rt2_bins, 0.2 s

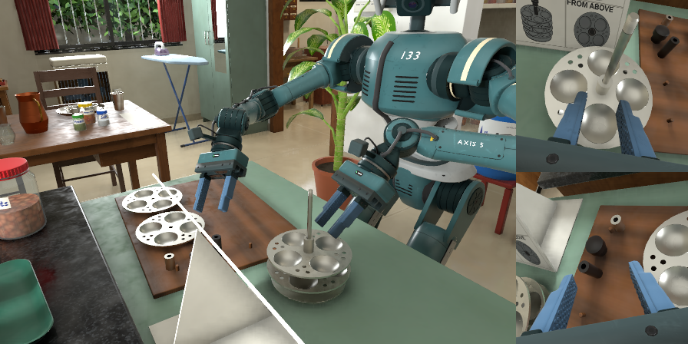R 664 24 901, 55 48 -68, 42 -87 -27, 61. L 524 234 909, 71 -11 -70, -15 -99 0, 35. Base. Camera 953 691 1270, -48 -79 -38, -85 53 -3

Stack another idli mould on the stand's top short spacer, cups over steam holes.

0 133 94 128 122 125 123 62 120 128 131 128 128 128 175 128 128 128
